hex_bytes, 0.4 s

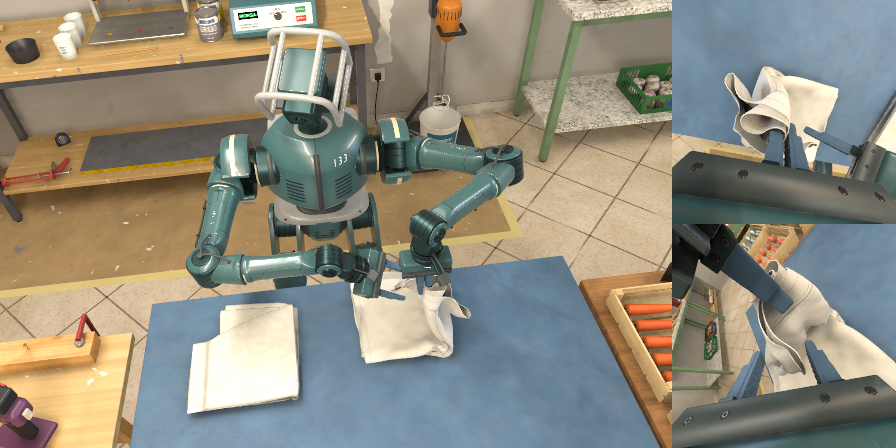R 93 1108 864, 82 57 9, -23 46 -85, 57. L 140 1075 823, 0 100 0, -99 0 -10, 4. Base. Camera 1289, -4 72 70, 100 6 0

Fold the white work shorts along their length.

8037D481A800800800A75800800800800800800FFF800800800
